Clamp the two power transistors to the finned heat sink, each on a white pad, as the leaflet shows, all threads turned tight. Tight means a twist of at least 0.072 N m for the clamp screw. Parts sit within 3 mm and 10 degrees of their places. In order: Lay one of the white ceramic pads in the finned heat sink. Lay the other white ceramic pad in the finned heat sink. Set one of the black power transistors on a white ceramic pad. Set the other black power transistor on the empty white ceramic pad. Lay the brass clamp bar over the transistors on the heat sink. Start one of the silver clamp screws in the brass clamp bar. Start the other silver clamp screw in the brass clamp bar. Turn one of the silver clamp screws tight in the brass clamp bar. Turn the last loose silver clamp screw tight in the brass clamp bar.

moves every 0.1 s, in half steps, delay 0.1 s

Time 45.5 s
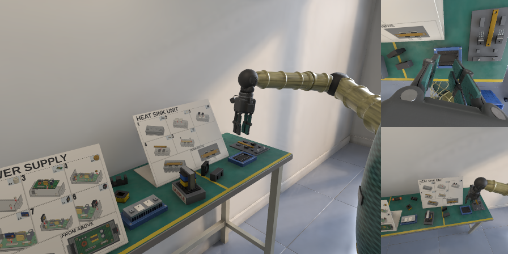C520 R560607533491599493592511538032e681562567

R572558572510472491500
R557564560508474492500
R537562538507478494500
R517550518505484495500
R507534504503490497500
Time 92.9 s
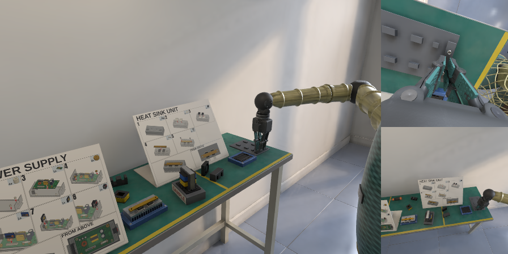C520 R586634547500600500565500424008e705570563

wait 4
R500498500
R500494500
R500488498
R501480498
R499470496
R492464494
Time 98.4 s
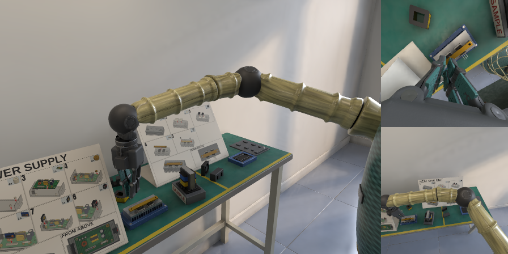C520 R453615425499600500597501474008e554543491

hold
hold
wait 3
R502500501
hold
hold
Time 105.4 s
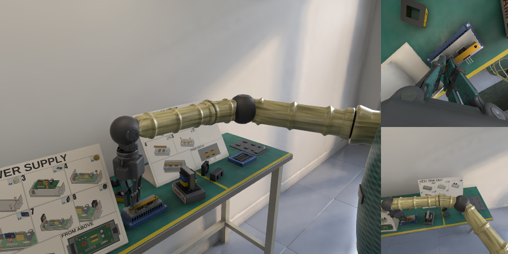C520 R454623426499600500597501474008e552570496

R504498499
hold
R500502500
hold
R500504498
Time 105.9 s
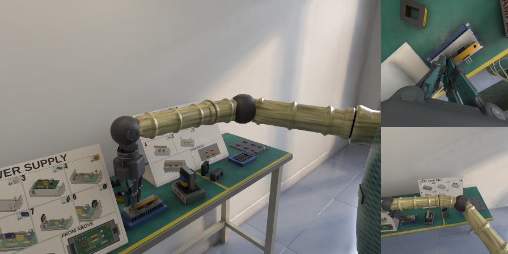C520 R454624425499600500597501474008e552570496

hold
R502504500
hold
R500504500
hold
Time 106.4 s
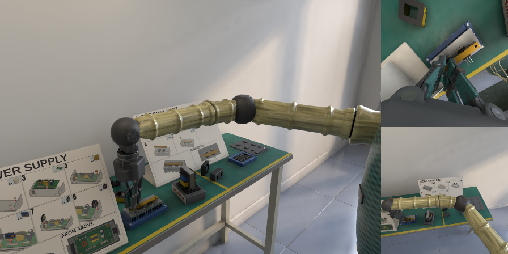C520 R454624425499600500597501474008e552570496

R500504500
R500504500
R500504500
hold
R502502500
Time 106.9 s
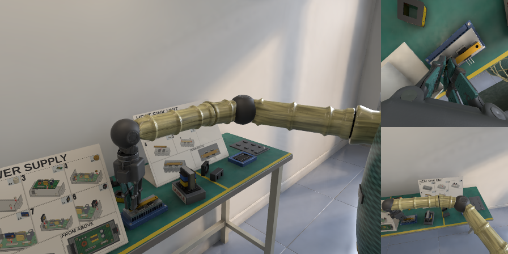C520 R454625425499600500597501474008e552571496

hold
R500500500
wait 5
R504500499500522500500
R507500496500546498500
R511500493500570498500e503500503
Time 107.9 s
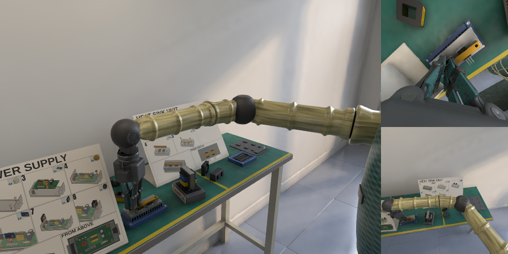C520 R454625425499600500593501463008e552570496

R512500491500588500500e500502502
R512500489500596500500e503500503
R509500487500598498500e502500500
R507500486498600499500e497500495
R506500484498600500500e497500495
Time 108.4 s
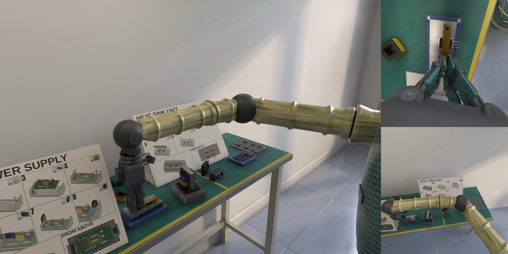C520 R456625423500600501543501410008e552570496

R504500484498600500500e494498491
R500500485498594499500e496498491
R499500488498578499500e496498491
R499500490500556500500e499500494
R500500494500530500500
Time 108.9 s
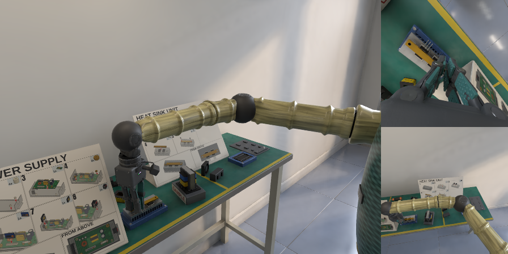C520 R456625420500600500459500409008e551569495

hold
hold
R501500498500500498510
R501500498500500500507
hold
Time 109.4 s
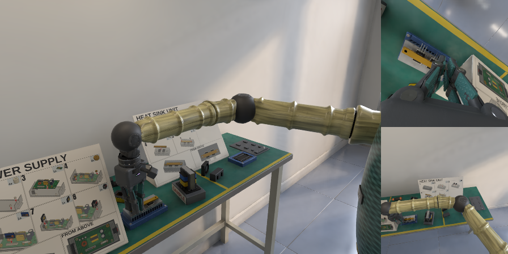C520 R456625420500600500447500415009e551569494

hold
hold
R501498498
hold
R500496500
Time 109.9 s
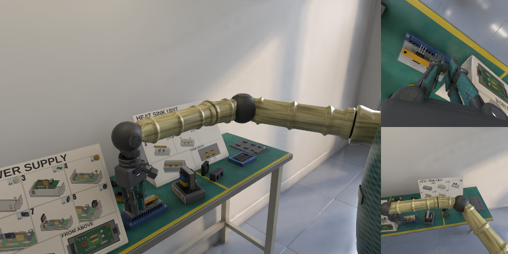C520 R457625419500600500447500415015e551569494

R500494500
R500488500
R500484500
R502478501
R510472506500498498504e504488507
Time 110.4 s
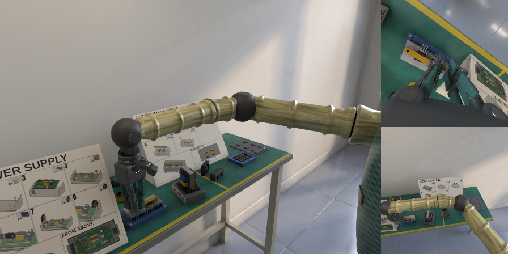C520 R456623419500600500447500415015e551567494

R527462526500496498500e519486534
R550456549500492500500e535482563
R569454569500482500500e553482588
R582458580500474500500e564482597
R585464583500472498500e573486599
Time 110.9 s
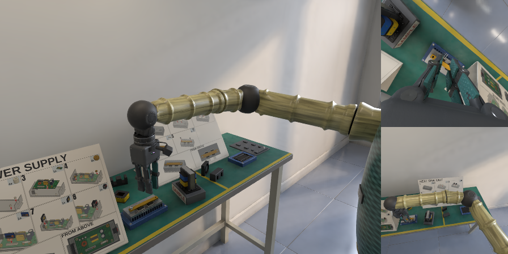C520 R471611433499600500458500409019e562562512

R586464585500470498500e576490594
R588464587500470498500e581490591
R588466585501470498500e581490583
R588470585501470498500e584492578
R588474585500470498500e589494574
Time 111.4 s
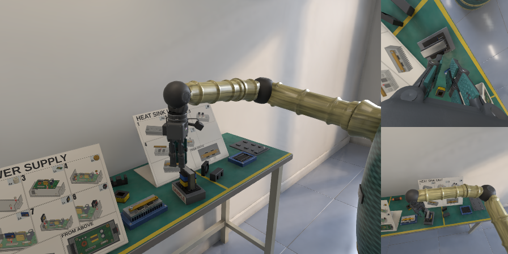C520 R492602454499600500482500402019e579560532

R591480588500470498500e595502573
R591484590501470498500e598506568
R591490588501470498500e601510563
R591496588500472498500e606510558
R591502588500472498500e611514554
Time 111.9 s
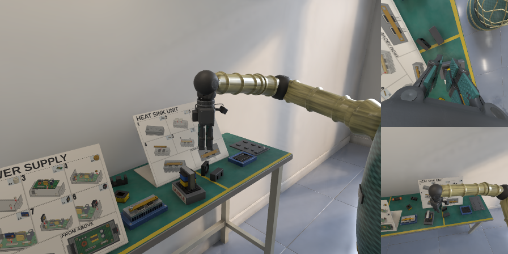C520 R519598480499600500512500401019e612561555

R591506588501470498500e614518549
R591510588501470498500e616518543
R591514588500470498500e621522537
R591520588500470498500e623524530
R589524589501470498500e621520523
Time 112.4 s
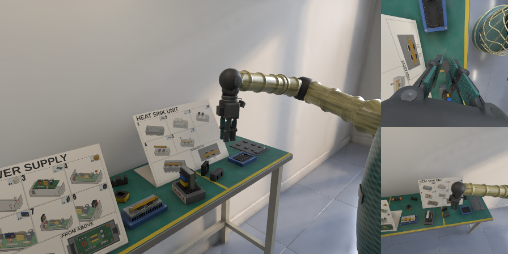C520 R541601502499600500536500407019e637565564

R588526585501470498500e626518517
R587526583500472498500e624520510
R588528585500472498500e625522503
R588528585501470498500
R587530583502470500500
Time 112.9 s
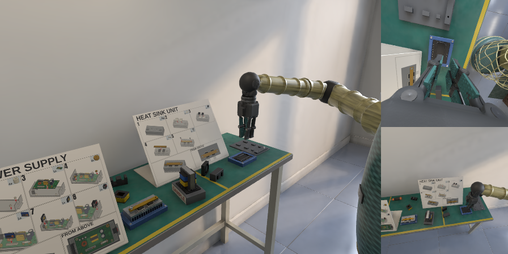C520 R565608525500600499561500420019e672571568

R587530583502472500500
R585534582502472500500
R579542577500472498500
R560550557500476498500
R538554536502480500500
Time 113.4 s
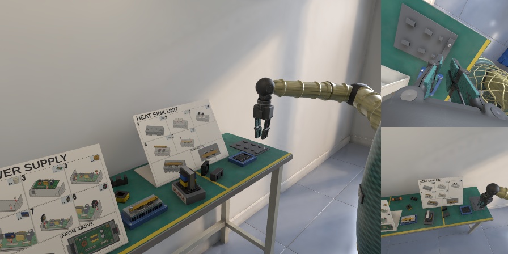C520 R587618547500600499579500439019e704574563

R514542515502486500500
R505526503
R500512498502498500500
R500506498
hold
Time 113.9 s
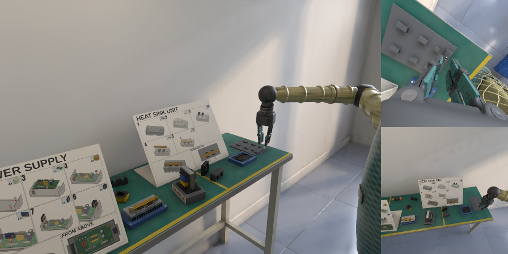C520 R591627550500600500584500446019e711575561

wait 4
R499498496
hold
hold
hold
R498506500
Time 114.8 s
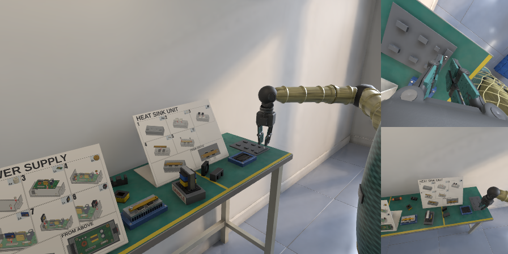C520 R591627550500600500584500446019e710575561

R498514499
R500522498
R500524498
R500520500
R500516498
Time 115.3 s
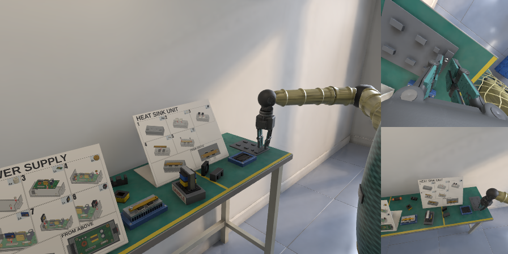C520 R591632550500600500584500446019e710575561

R500510498
R500506498
hold
hold
hold
R500498500500498500481
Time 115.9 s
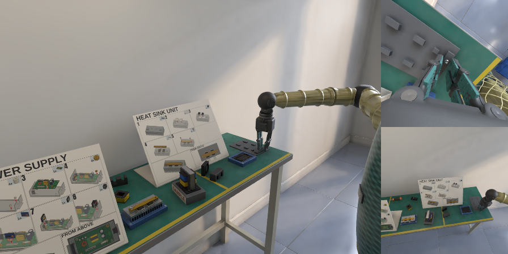C520 R591634550500600500584500446019e710576561

hold
R500500498500500500500
R500500498
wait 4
R500498498
R500496498
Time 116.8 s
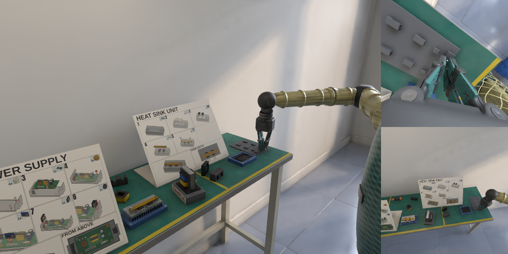C520 R591634550500600500585500447008e710576561

R500488498
R500478498
R500468500
R500460500
R500460498
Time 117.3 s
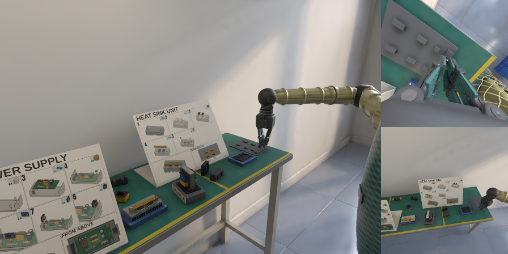C520 R591628550500600500585500447008e710575561

R500468498
R500478498
R500486500
hold
R500498498
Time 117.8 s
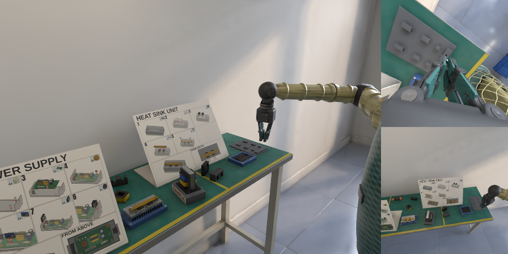C520 R591622550500600500585500447008e710574561

R500498498
hold
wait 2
R500486498
R497470497
R489448488500494500500
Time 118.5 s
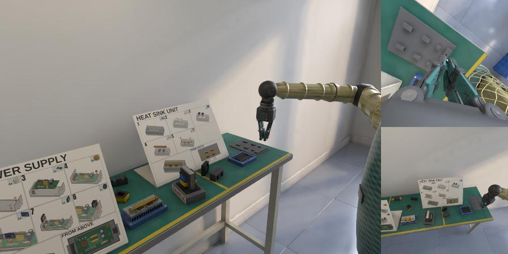C520 R591620550500600500585500447008e710574561

R478430477500484500500
R454432456500468500500e435492519
R431446433500454498500e403492525
R416466422500448498500e390492524
R413476419498448500500e389488518
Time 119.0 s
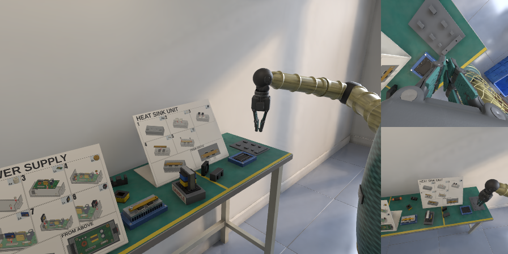C520 R576604537501600500597499477008e690571566

R415480418498450500500e386490513
R415482417498450500500
R413484417498448500500
R413482417498448500500e381488495
R415482417498450500500e377492488
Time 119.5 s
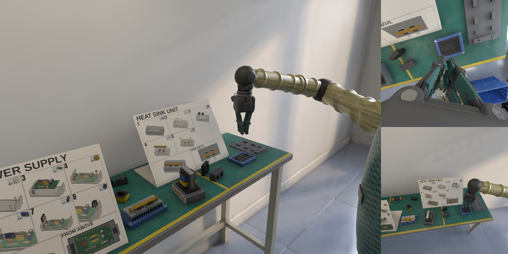C520 R555600517501600499598499520008e664568568

R415484417500450502500e382486483
R413484417499448502500e391464476
R415484417499448502500
R415484417499448502500
R413488419499450502500e396456456
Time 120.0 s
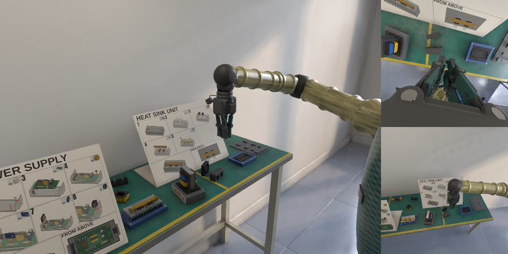C520 R532595494501600499577500564008e632562562

R413490419498450500500e399460453
R413490417499448502500e398480450
R413498417499448502500e399492445
R413502419499450502500e402496440
R413506419499450502500e406502437
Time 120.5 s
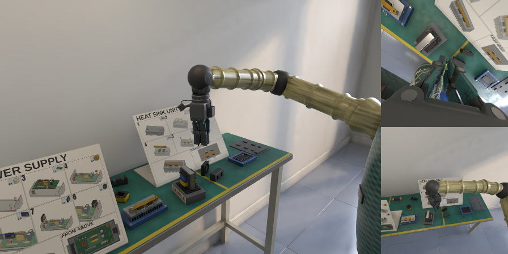C520 R506594470502600498534502594008e598554545

R415512418499448502500e407510433
R416524420499448502500e412516432
R416534422499448504500e418520430
R419546426499450504500e424526431
R424550431499450502500e431528431
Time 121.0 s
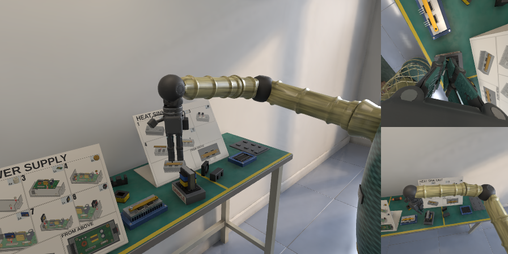C520 R485600450502600497490503599008e578557530

R439552446499458502500e446530444
R457550461499468504500e466530463
R477538481499478502500
R493524496499488502500
R499512502500494502500
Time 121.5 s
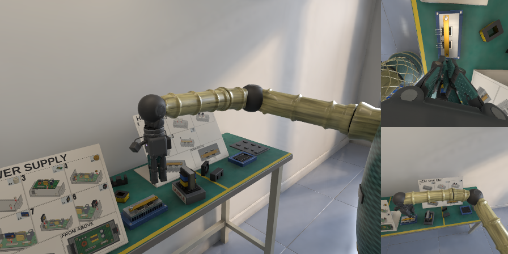C520 R473612438502600497459504591008e565564516

R500506502
hold
hold
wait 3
R500500502
hold
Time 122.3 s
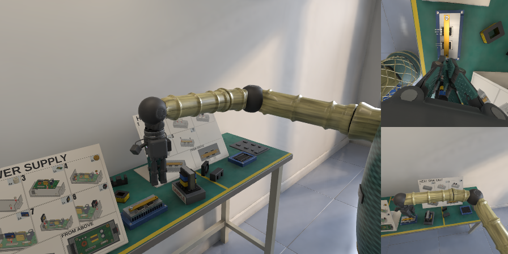C520 R473613439501600497458503591008e565565517

hold
hold
R502502500
R502506500
R502510500
R500512498
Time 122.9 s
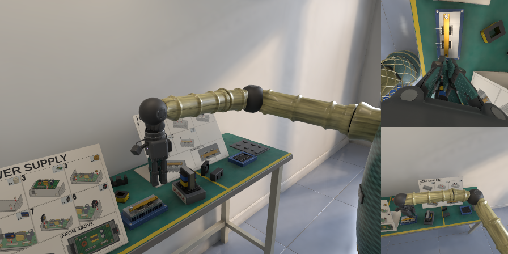C520 R473614439501600497458503591008e565565517

R500512498
R500510498
R502510500
R502510500e500514502
R500510500
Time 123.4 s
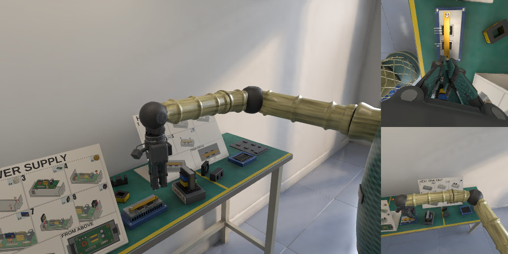C520 R474617439501600497458503591008e565567517

R500512500
R500510498
R500510498
R500510500
R500512500
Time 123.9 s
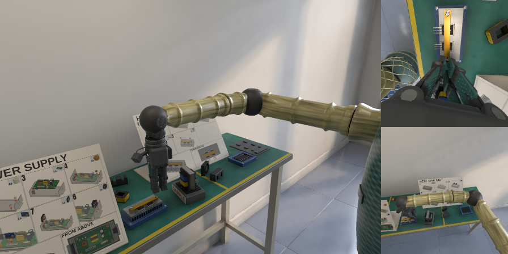C520 R473620439502600497458503591008e565569517

R500510500
R500510500
R500508500
R502506500
R502504500
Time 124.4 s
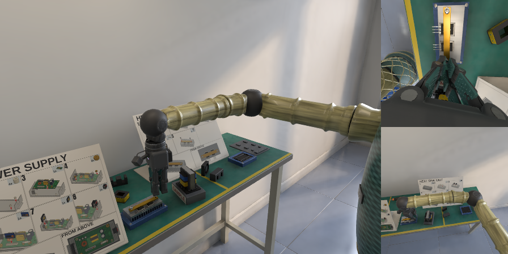C520 R473623439501600497458503591008e565569517

R500504500
hold
R500504498
R500506498
R500500500
hold
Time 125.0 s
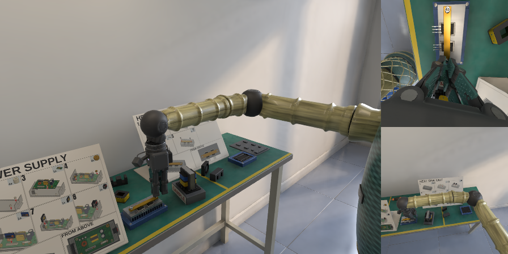C520 R473624438501600497458503591008e565570517

hold
hold
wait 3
R500498498
R500496498
hold
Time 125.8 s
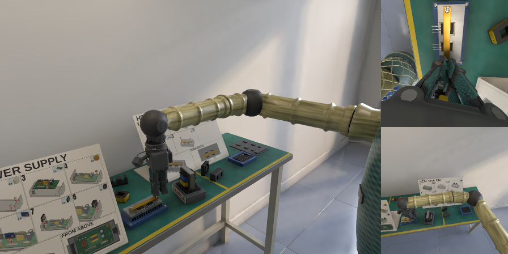C520 R473623439502600497458503591008e565569517

hold
R500502500
R500504500
R500504500
hold
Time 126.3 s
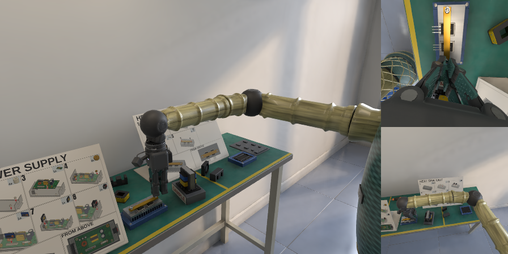C520 R473623439502600497458503591008e565569517

R500502498
R500504498
R500504500
R500504500
hold
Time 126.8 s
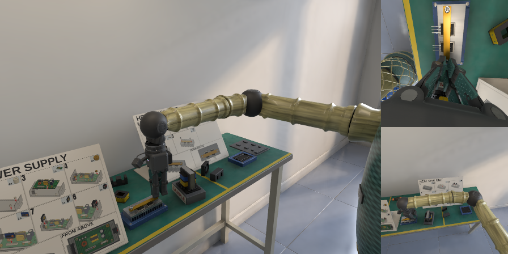C520 R473624439501600497458503591008e565570517

R502502500
R502504500
hold
R500498500
hold
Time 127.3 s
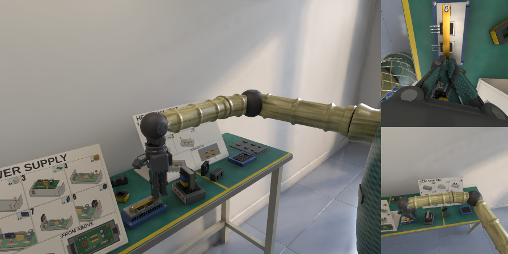C520 R473625439501600497458503591008e565570517

hold
hold
hold
R501498498
hold
R501502498502518500500
